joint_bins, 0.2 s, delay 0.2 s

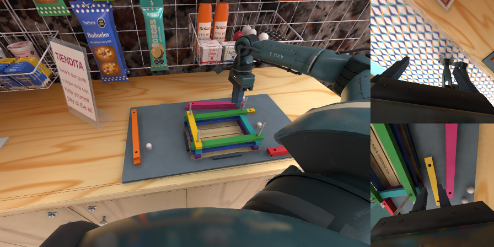R joints 76 77 -81 83 -88 93 -59, 408 -499 74, -14 7 -99, 90 -41 -15, 26. L joints -18 127 27 86 125 -96 13, 420 419 337, 0 0 -100, 0 -100 0, 110. Torso joints 398. Base. Head -34 46. Camera 96 -45 474, 58 -39 -71, -56 -83 0

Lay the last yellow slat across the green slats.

125 126 127 125 128 125 126 60 128 128 128 128 128 128 128 255 128 128 128 128 128 128
